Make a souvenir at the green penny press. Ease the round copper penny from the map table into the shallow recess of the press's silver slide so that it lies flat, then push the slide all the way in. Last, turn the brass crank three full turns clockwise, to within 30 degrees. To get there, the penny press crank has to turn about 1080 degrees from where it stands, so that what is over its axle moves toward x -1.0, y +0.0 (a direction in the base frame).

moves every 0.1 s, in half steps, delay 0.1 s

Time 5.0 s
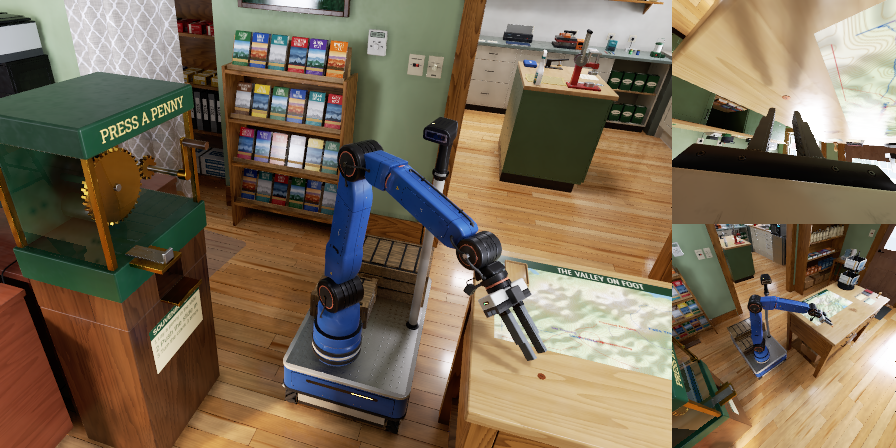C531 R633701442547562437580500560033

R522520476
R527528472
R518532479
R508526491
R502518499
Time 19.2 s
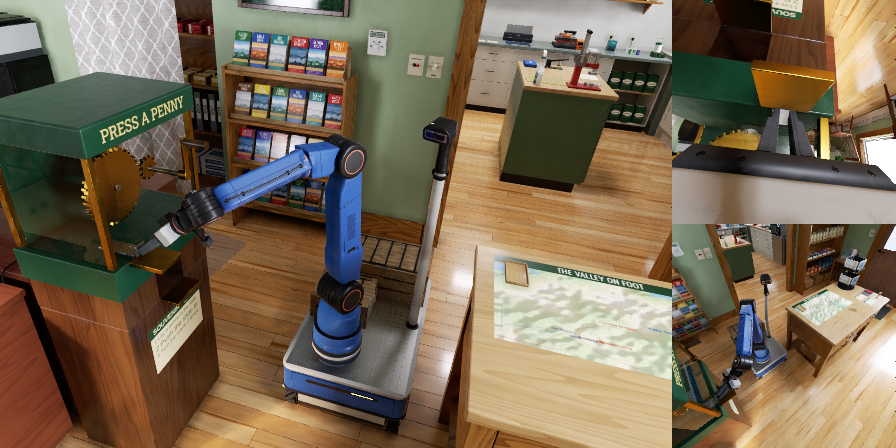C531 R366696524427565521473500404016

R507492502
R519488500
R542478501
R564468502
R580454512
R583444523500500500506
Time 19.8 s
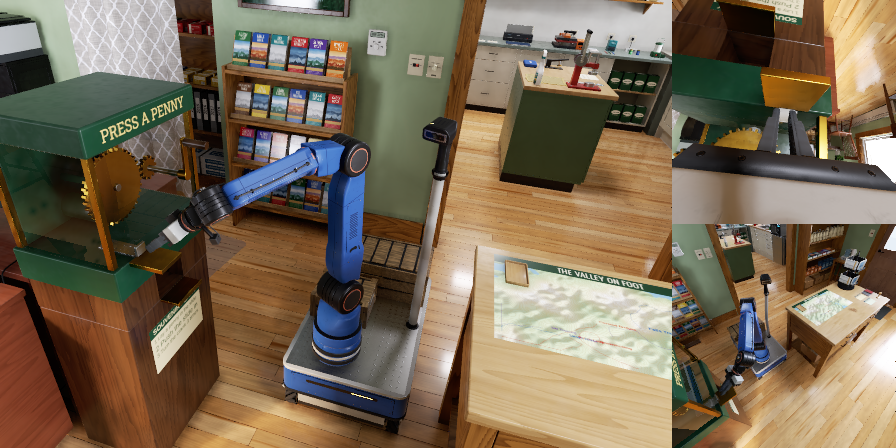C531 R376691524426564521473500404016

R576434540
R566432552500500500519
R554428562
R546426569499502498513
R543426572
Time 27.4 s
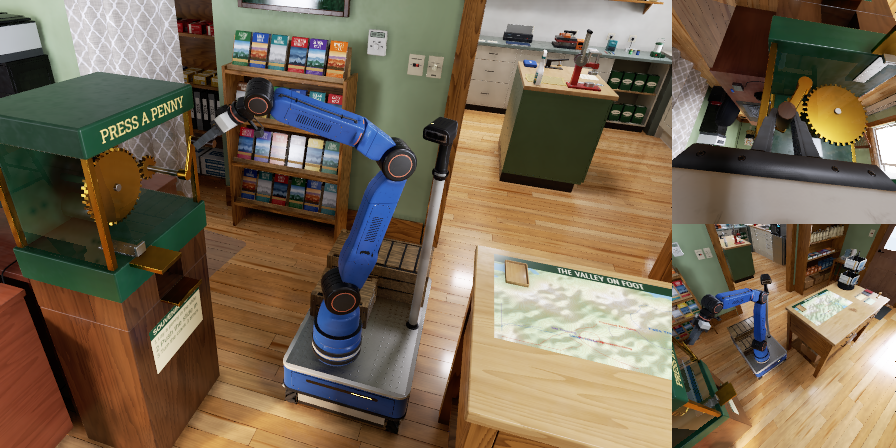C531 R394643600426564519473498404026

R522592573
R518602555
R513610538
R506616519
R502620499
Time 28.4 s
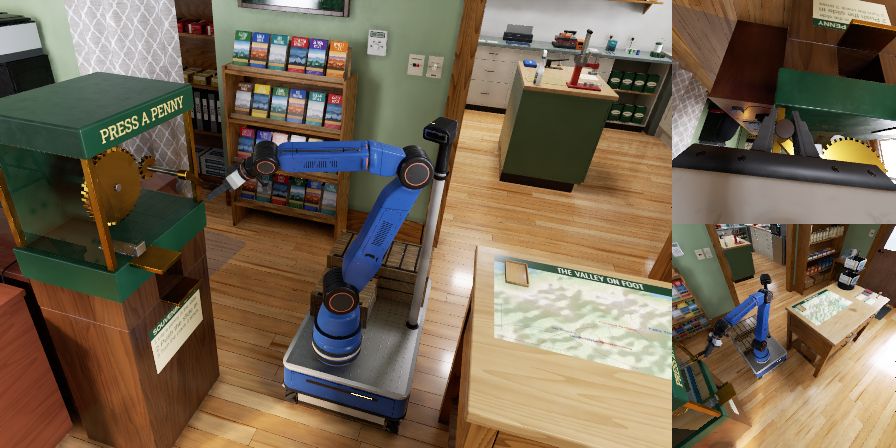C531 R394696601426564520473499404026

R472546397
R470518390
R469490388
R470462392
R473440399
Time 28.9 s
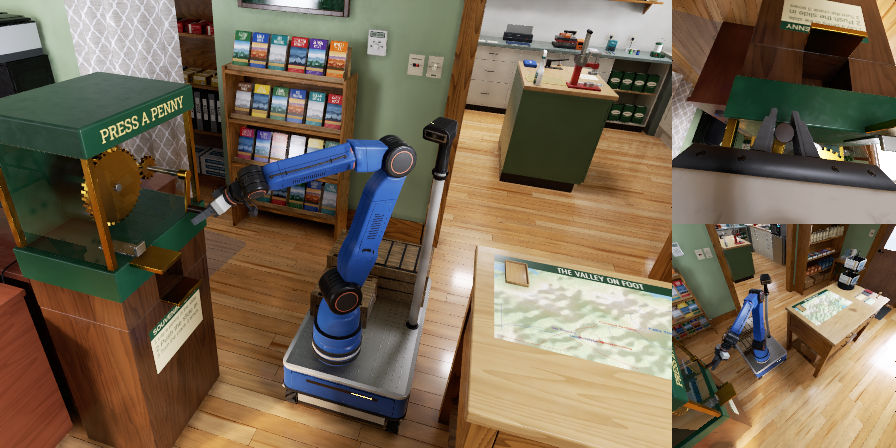C531 R387700575426564520473499404026

R477418413
R482402428
R486390446
R492382465
R496378482
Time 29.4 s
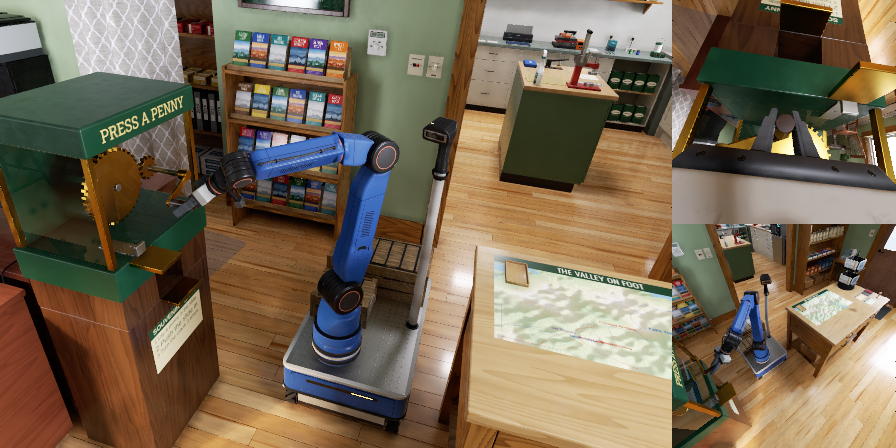C531 R382677558427565521473500404026

R501374502
R508374523
R512380542
R519390563
R523404581
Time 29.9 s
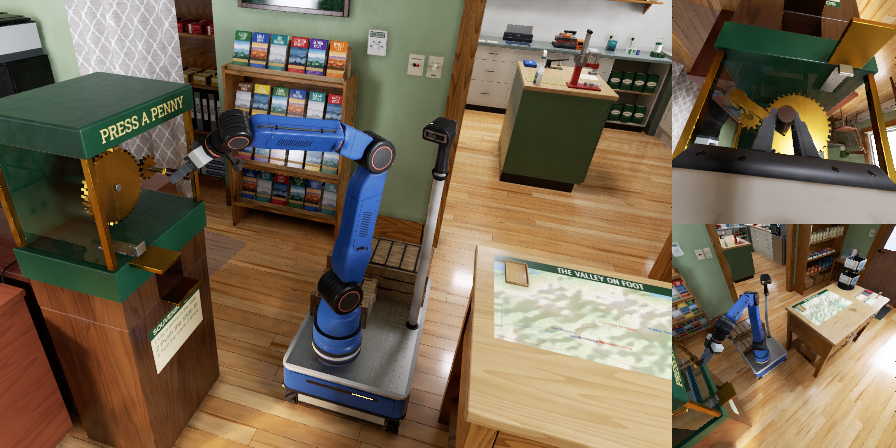C531 R383649563427566520473499404026

R526422592
R529446600
R525470589
R519488565
R513498540
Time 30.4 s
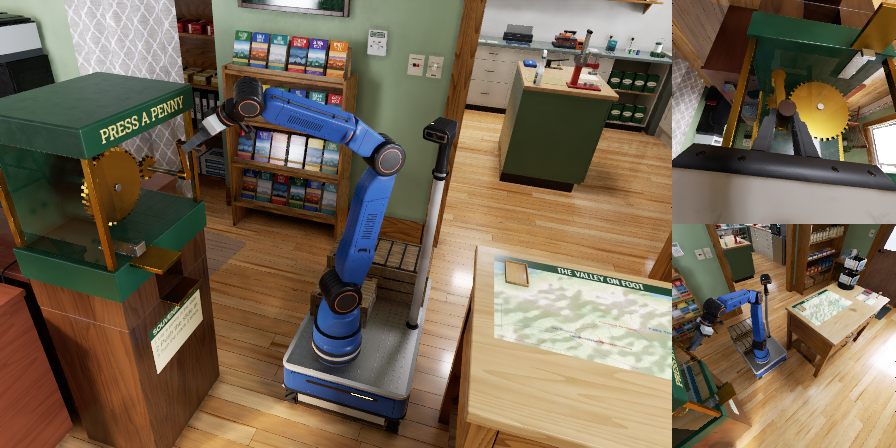C531 R389636582426564519473498404026

R508502525
hold
hold
hold
R506504517
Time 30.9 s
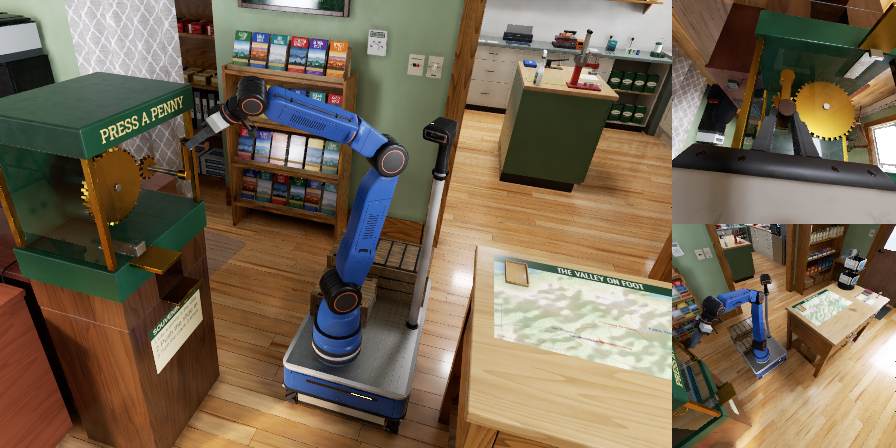C531 R390636585426564520473499404026

R511506532
R517516558
R522530579
R526552590
R526570590
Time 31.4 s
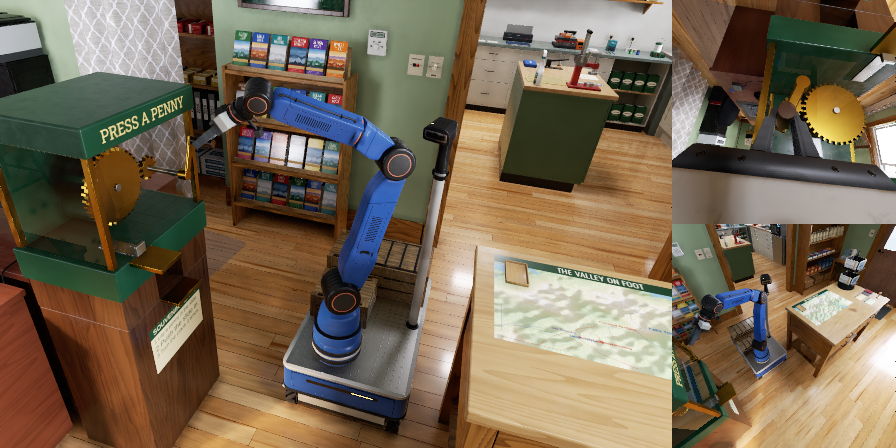C531 R393642599426564519473498404026

R523588577
R518600561
R514612544
R509618527
R504620505
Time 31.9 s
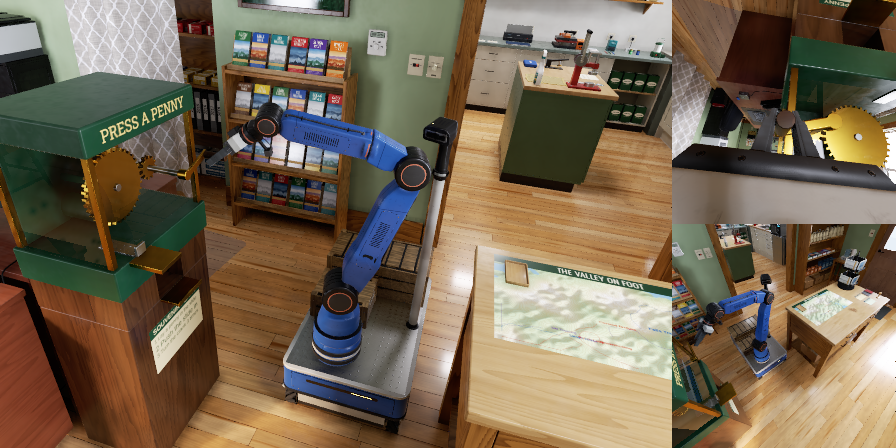C531 R397667612426564520473499404026

R497618486
R491614465
R487606447
R481592430
R478576415
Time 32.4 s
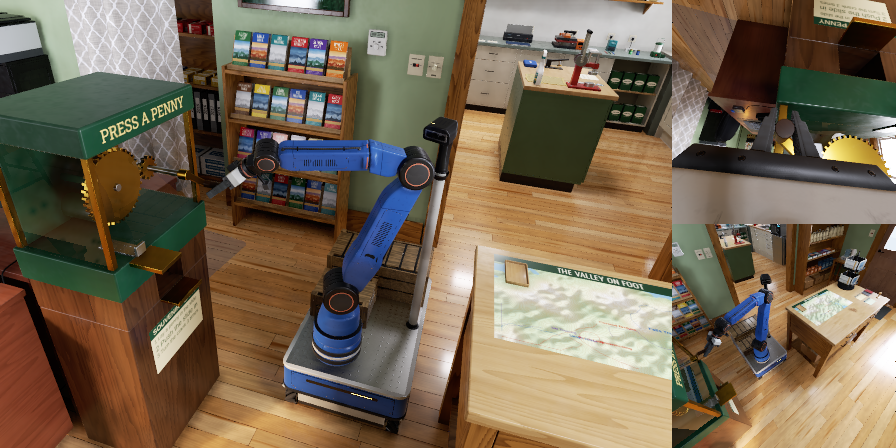C531 R394694603426564520473499404026

R474552401
R470528392
R469498388
R470472390
R472446397
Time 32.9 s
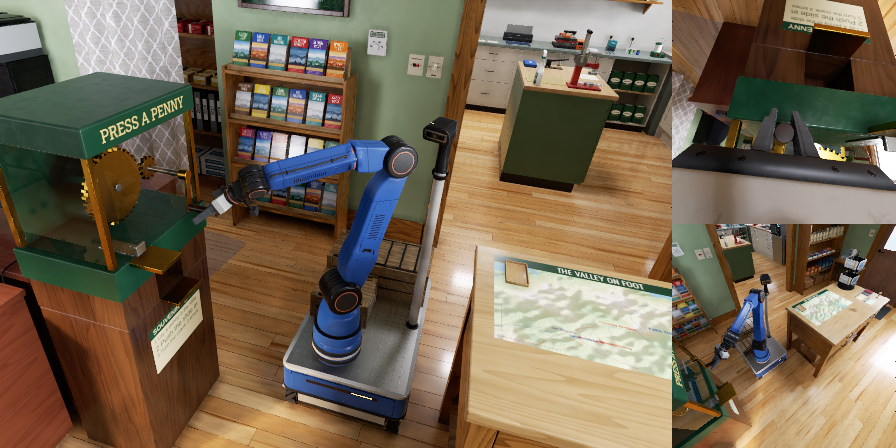C531 R387700576426564520473499404026

R476426409
R481408422
R484396438
R490386457
R494380477
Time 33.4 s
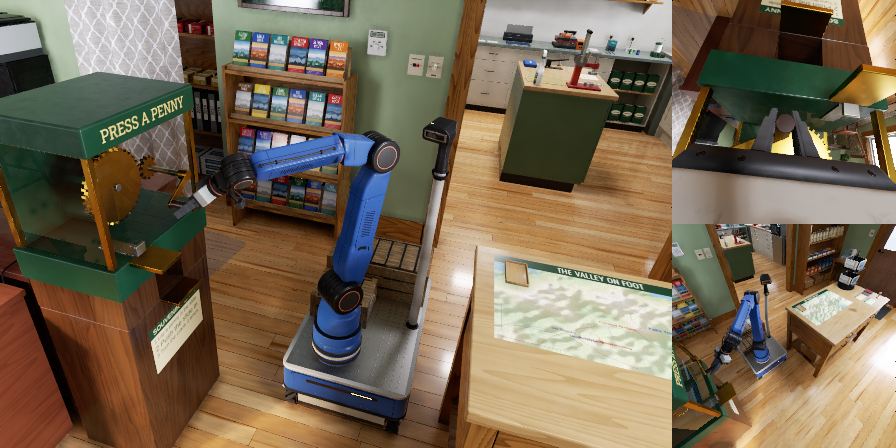C531 R382679558426565520473500404026

R501376496
R507374515
R512378536
R516386556
R523400577
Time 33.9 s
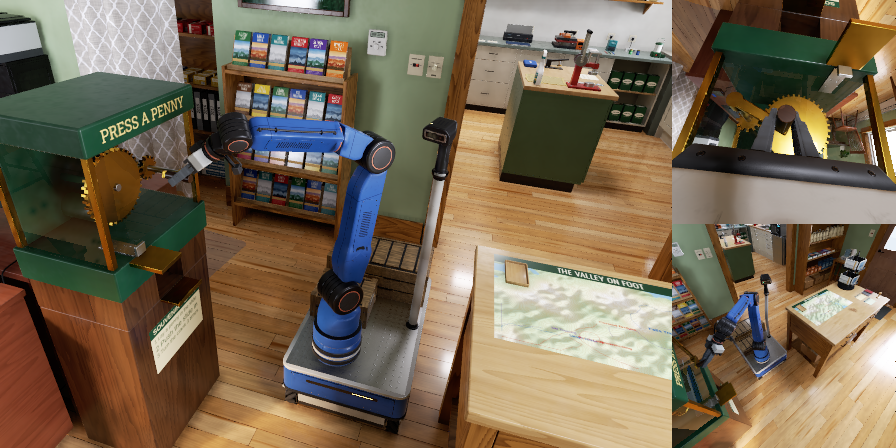C531 R383650562427565520473499404026

R527418588
R526444592
R526462590
R521480571
R515492546
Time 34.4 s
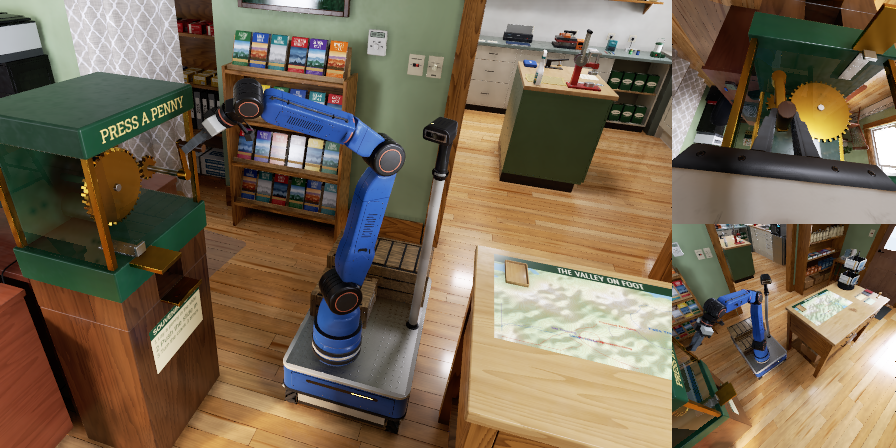C531 R389637583426565520473498404026

R510498524
R506500511
hold
R503500503
hold
hold
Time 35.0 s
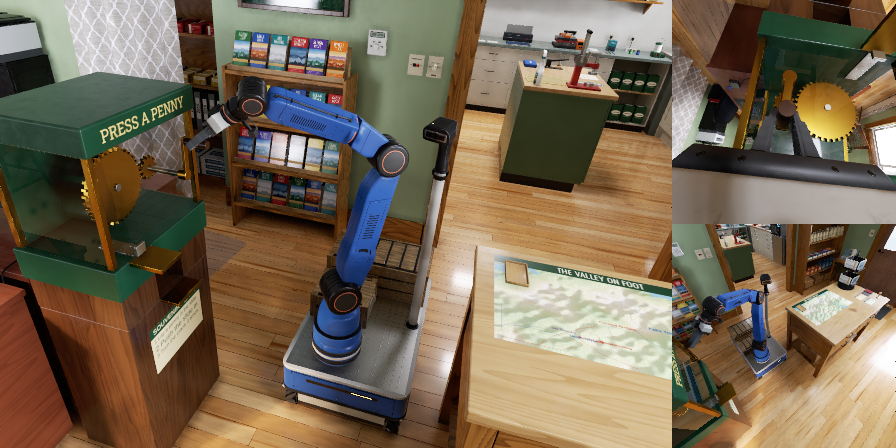C531 R390636586426564521473500404026

R503500501500500500526
hold
hold
hold
hold
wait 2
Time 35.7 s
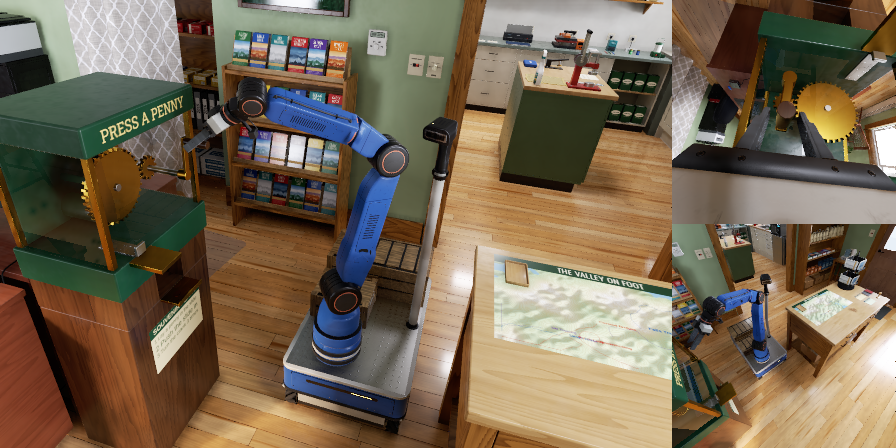C531 R390637586426564521473500404052

R511494501
R522490497500500500517
R539484491
R555480488500500500538
R572474482
R584472479499500498540
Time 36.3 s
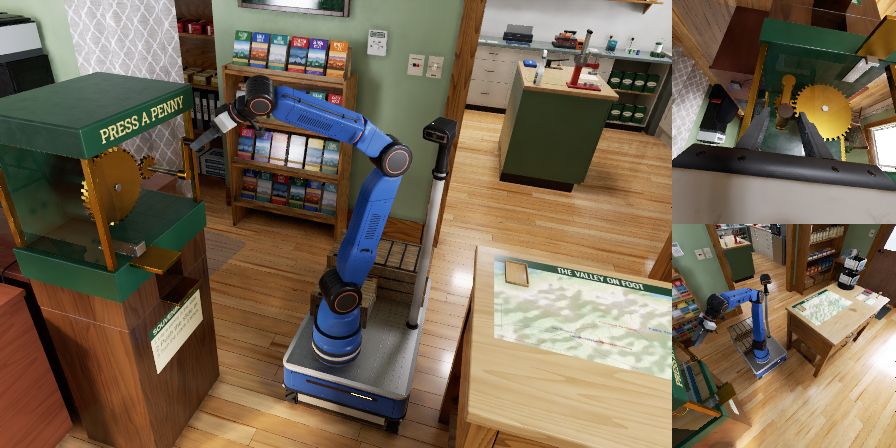C531 R399634583426564521473500404075

R589470477499500498522
R587470477500500500529
R577474483
R563480486
R543486490
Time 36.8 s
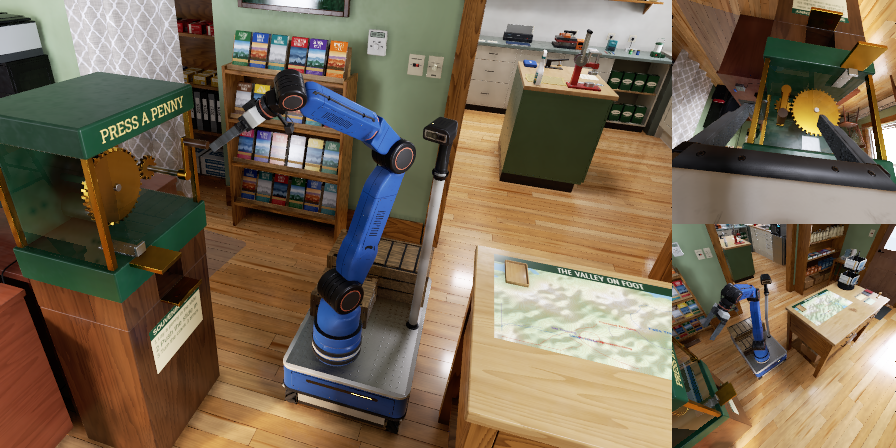C531 R421627577426564521473500404128

R527490493
hold
R504496501
hold
hold
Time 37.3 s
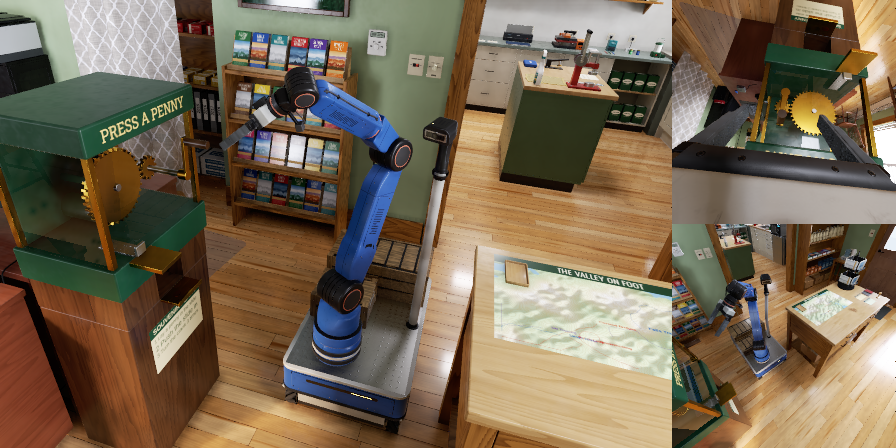C531 R426626576426564521473500404128

hold
hold
hold
hold
hold
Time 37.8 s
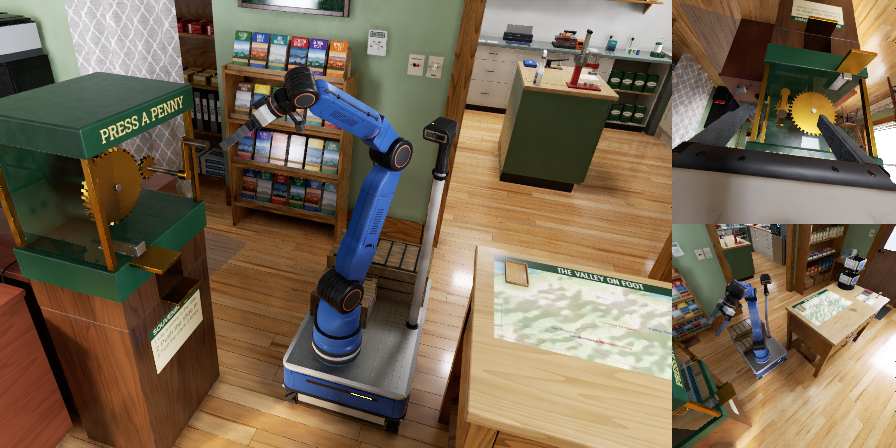C531 R426626576426564521473500404128

hold
hold
hold
hold
hold
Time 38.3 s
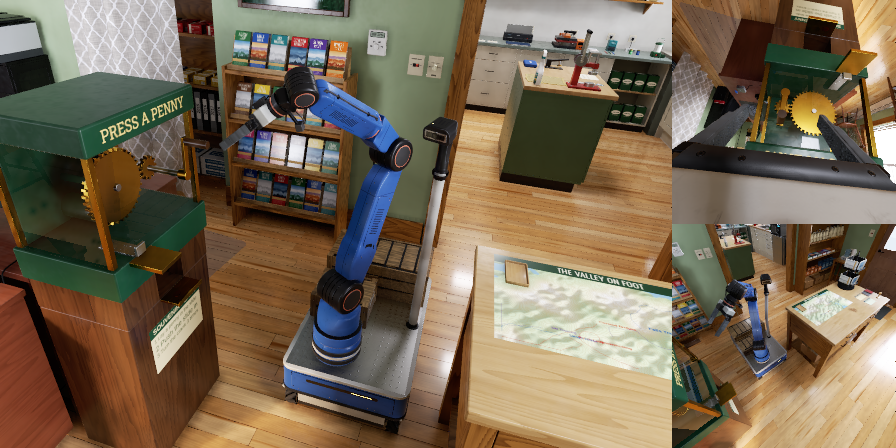C531 R426626576426564521473500404128

done
